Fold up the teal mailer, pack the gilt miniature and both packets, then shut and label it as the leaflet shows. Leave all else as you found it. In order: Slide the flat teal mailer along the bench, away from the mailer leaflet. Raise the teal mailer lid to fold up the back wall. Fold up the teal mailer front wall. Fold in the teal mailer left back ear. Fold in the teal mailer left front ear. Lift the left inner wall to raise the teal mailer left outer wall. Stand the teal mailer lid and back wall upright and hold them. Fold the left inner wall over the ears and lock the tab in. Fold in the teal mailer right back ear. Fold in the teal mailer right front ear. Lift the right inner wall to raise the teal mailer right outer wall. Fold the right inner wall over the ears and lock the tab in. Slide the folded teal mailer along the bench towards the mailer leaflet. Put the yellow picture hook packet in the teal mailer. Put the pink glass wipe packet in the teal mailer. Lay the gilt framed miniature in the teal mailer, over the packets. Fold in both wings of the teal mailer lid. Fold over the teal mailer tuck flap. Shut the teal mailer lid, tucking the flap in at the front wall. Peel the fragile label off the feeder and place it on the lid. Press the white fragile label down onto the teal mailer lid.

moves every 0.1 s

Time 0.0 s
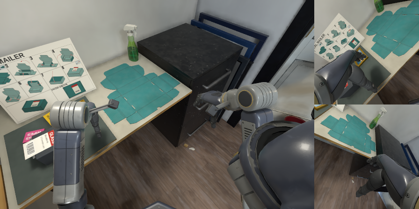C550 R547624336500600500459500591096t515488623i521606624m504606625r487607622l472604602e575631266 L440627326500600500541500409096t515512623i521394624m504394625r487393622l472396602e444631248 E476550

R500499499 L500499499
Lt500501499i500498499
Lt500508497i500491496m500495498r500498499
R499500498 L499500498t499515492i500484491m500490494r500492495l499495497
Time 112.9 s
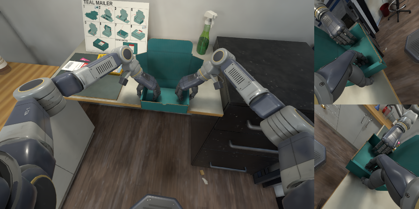C552 R533639364501600499400501502019t516529623i520564624m504563623r488564622l473566609e585590296 L487642368489599502401489510052t515487624i521420626m504419625r488419621l472417609e419582313 E508552

R497501500500500503500t502527490
R502500500501499507500r500499500
R507500499501499510500
R509500499500499511500t502524491i500487496m500496498
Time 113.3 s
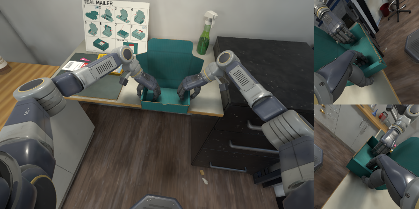C552 R535639363490600500400490501017t516534622i520566625m504565624r487563622l473565609e587592294 L487642368489599502401489510053t515487624i521419625m504418625r488419621l472417609e420582313 E508552

R508499500500499509500t502524491i500482495m501491497r500495498l500497500 Lm500501500
R505499500t502521492i500480494m501489496r501493498 Li501495501
Ri499478493m501488496
Lm500502500
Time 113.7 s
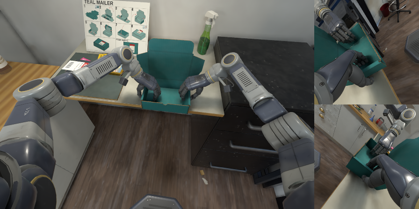C552 R536639363485599500401485500014t516535622i521565626m505564625r488562622l473562609e588593293 L487642367489599502401489510053t515487624i521418625m504419625r488419621l472417609e420582313 E508552

Li501497501
R503500500500500498500t501522491m500489496r500495498l500499500
R502500500500501494500i500481493l499497500
R501501500500501491500 Li502497501
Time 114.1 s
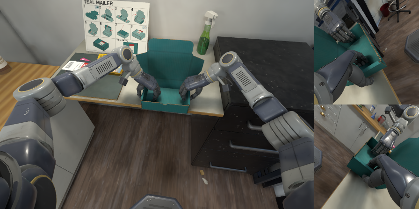C552 R536639363490600500400490501009t515538622i521562625m504560624r488559621l472560609e587593294 L487642367489599502401489510052t515487624i521419625m504420625r488419621l472417609e420582313 E508552

R501502500500501489500e500490505
R500503500499501488500
R501504500499501488500 Li502497501
R501506500500501489500t503522491i499485495r500499500 Li502498501
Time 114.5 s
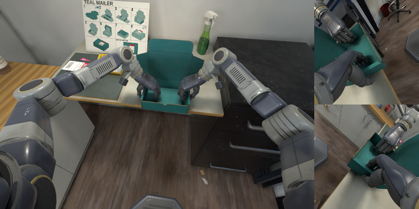C552 R536639364506600499400506501008t515537623i522560624m504559623r488558620l472559609e587589296 L487642368489599502401489510052t515487624i521419626m504420625r488419621l472417609e420582313 E508552

R502511500500501491500
R503514500500500493500
Rt503524489i498487495m500496499r500499500 Li502498500
hold
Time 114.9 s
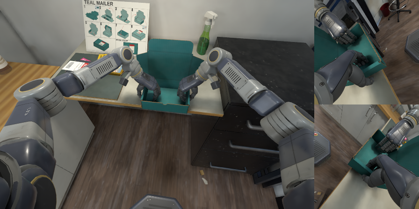C552 R536641364513599500401513502005t516538622i521558624m504557622r488557620l472559609e586588298 L487642368489599502401489509052t515487624i521419626m504420625r488419621l472417609e420582314 E508552

Rt502524490i499486496m500496500r500499500l500498500
Li502498501m500499500
Rt502521491i500485495m500494499r500498500 L496510497
L497497497500500504500
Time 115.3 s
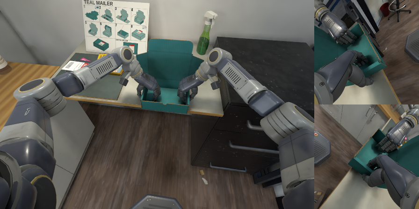C552 R536641364513599500401513502004t517539622i522558625m504557623r488556621l472557609e585588297 L487642368488599502401488509053t515487624i521418625m504420625r488419621l472417609e420582313 E508552

L498482497500499504500
R502506499t502523489m500496498r500498499 L500467499501498502500i500501500e496480504
L500463499500498501500t500496500i499503500m500504500r500504500l500503500e496479503
R502505499 L497468499499499497500t500488500i498511500m500512500r500512500l500511500e494487500
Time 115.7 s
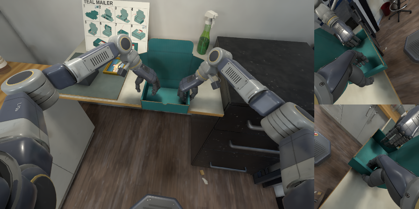C552 R536641363513599500401513502004t517539622i522558625m504557623r488556621l472557609e586588297 L486629366487599501401487507050t515485625i522419626m504422625r488421621l472419609e418575313 E508552

L493475501499500492500i499512500l500511500e491498496
R501504499 L488486503499502487500t500499500i499502500m499500500r500505500l500505500e488508492
L486496503498503483500t500492498i500505498m500502499r500502500l500503500
R502503499500501499500 L484502503498503482500t500498500i500504500m500502500
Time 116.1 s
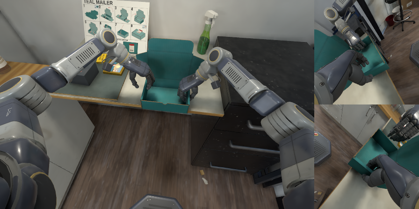C552 R536640363513599499401513502004t517539622i522558625m504557623r488556621l472557609e586587297 L482623367508600499401508510032t515475624i521429625m504428625r488430621l472428610e412578310 E508552

L485503503498503484500t500493499i500507499m500503500
L491502502499502490500t501487496i500509498m500504499
L498501500t500501500i500501500m500501500
Li500497501
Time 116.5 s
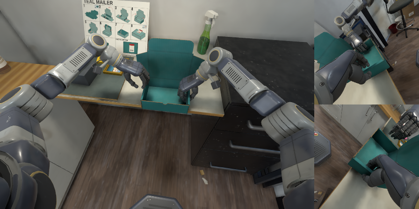C552 R536640363514599499401514502004t517539622i522558625m504557623r488556621l472557609e586588296 L479624368520598498403520512020t516469623i521435625m504432625r488431621l472429610e411584307 E508552

hold
hold
B505501500
B513504500
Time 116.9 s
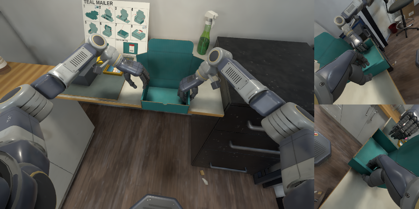C552 R537640364514599500401514502004t517539622i522558625m504558624r488556621l472557609e586588297 L479624369520598498403520512028t515474624i521432625m504432625r488431621l472429610e411584307 E508552

R501503501 B523507500
B532509500
B539510500
B544512500
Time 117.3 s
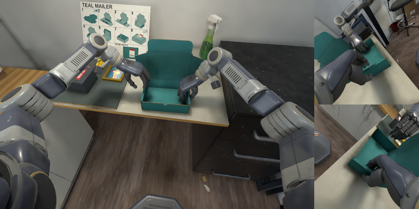C552 R536641363514599499401514502004t517539622i522558625m504558623r487556621l472557609e586588294 L479624369520598498403520512028t515474624i521432625m504432625r488431621l472429610e412583305 E508552

B547513500
B549514500
B549513500
B546513500
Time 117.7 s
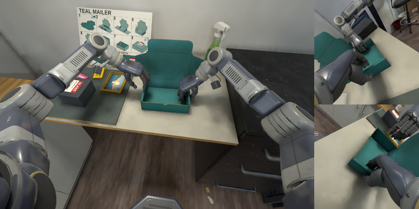C552 R536640363514599499401514502004t517539622i522558625m504558623r487556621l472557609e586587294 L479624368520598498403520512028t515474624i521432625m504432625r488431621l472429610e412583304 E508552

B541511500
B535510500
B528508500
B519505500
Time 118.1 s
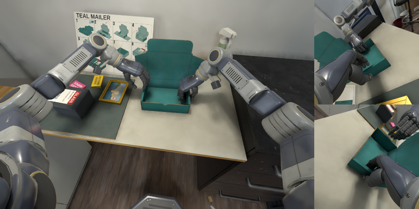C552 R536640362514599499401514502004t517539622i522558625m504558623r487556621l472557609e586587294 L479624368520598498403520512028t515474624i521432625m504432625r488431621l472429610e411583305 E508552

B510502500
hold
hold
hold
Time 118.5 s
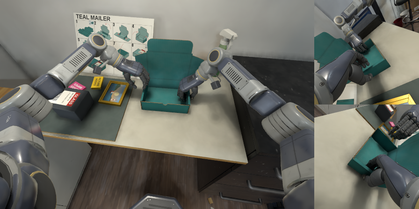C552 R536640363514599500401514502004t517539622i522558625m504558624r487556621l472557609e586588296 L479624368520598498403520512028t515474624i521432625m504432625r488431621l472429610e411584307 E508552

hold
R500500500500500500500t502521490i498487494
Rt501511496i499493498m500498499r500499500
Rt499500500i501500500m500501500r500501500
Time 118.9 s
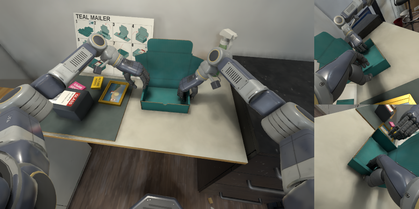C552 R536640363514599499401514502005t517538622i521559625m504558624r487557621l472557609e586587296 L479624368520598498403520512028t515474624i521432625m504432625r488431621l472429610e411583307 E508552

Rt500498500i501502500m500502500r500502500l500502500
Rt500498500i500503500m500503500r500503500l500504500
Rt500497500i500504500m500504500r500504500l500505500
R501500499t500491501i500507501m500507501r500509500l499511500
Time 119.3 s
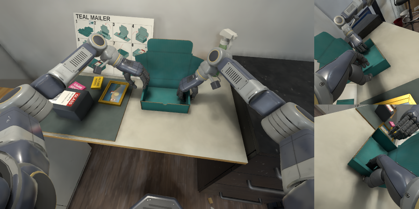C552 R536641363514599499401514502012t516535623i522563625m504562624r487560621l472562609e586588296 L479624368520598498403520512028t515474624i521432625m504432625r488431621l472429610e411583307 E508552

Rt499491501i500506500r500509500l500508500
Rt499492501i499504500m500505501l500507500
Rt499496501r500503501l501503500
hold
hold
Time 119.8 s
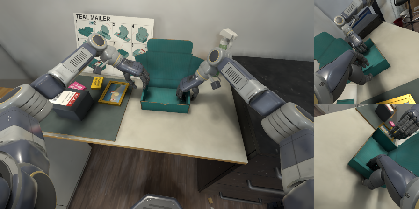C552 R536641363514599499401514502027t515526624i521568625m504568625r487569622l473571609e586588296 L479624368520598498403520512028t515474624i521432625m504432625r488431621l472429610e411583307 E508552

hold
hold
R501499498
R501498497
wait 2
R501498499
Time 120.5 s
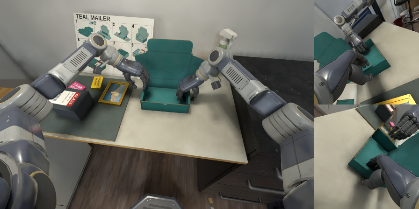C552 R536640363514599500401514502027t515526624i521568625m504568625r487569622l473571609e586588296 L479624368520598498403520512028t515474624i521432625m504432625r488431621l472429610e411583307 E508552

R501487499 L500500499500499500500
R500475499 L500501499
R500470499 L500502498500499500500
R501471498500500502500 L500502498500499499500
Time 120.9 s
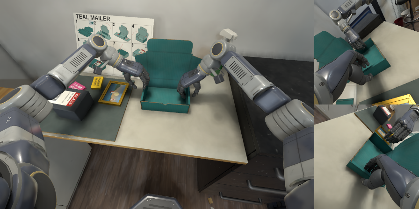C552 R537633363514599500401514502027t515526624i521568625m504568625r487569622l473571609e587584296 L479625368520598498403520511028t515474624i521432625m504432625r488431621l472429610e411584306 E508552

R506479497501502511500 L500502499500499499500
R512488497501504519500e516512486 L500502499500499500500
R515497497501505522500e515518483 L501502499
R513502498501505520500 L501502499
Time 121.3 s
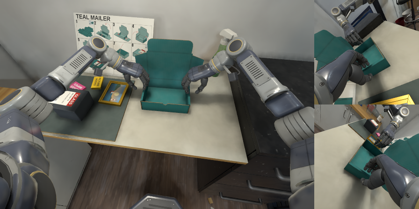C552 R540626362490600501401490507027t515526624i521568625m504568625r487569622l473571609e594588291 L479626368521598498403521509028t515474624i521432625m504432625r488431621l472429610e410585306 E508552

R508506498501503512500 L500504499
R502507498 L499506499
R499506498500500501500 L499506499
R499506499 L500506498
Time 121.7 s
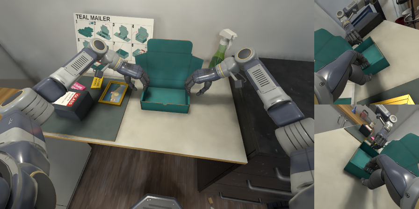C552 R541628362479598502403479510027t515526624i521567625m504568625r487569622l473571609e595593288 L479628368521598498403521509028t515474624i521431625m504431625r488431621l472429610e411586306 E508552

R499509499i500501501 L500509499
R500511499i500502501 L499511499
Rm501501501 L499510499499500501500m500500502
hold
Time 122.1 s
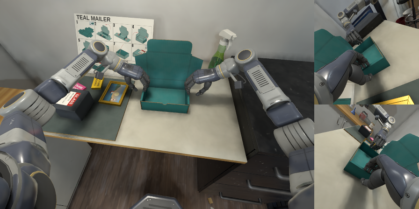C552 R541628363477597503403477509028t515526624i521568625m504568625r487569622l473571609e594594290 L479629369522597499403522509028t515474624i521431625m504432624r488431621l472429610e411587307 E508552

hold
R499506500 L499509500i500501500m500499503
R498502499m500500501
R498498500 Lm500498504
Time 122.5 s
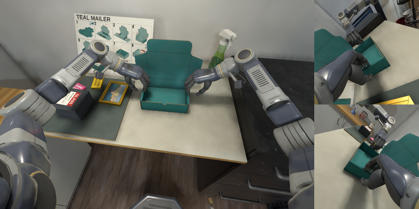C552 R541628363478597502403478509028t515526624i521568625m504568625r487569622l473571609e594594290 L479629369523597499403523509027t515474624i521432625m504433624r488431621l472429610e411587307 E508552

R498494500
Lm500497504
R499497499 Lm500496504
Ri500499500
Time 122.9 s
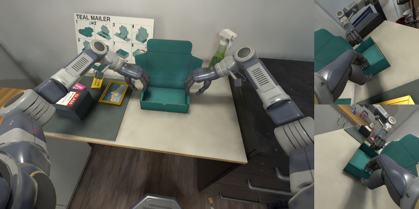C552 R540627363479598502403479509028t515526624i521569626m504569626r487569622l473571609e594593289 L479629369523597499403523509027t515474624i521432625m504433625r488431621l472429610e411587306 E508552

hold
Lm500496504
hold
R499500501
Lm500495503
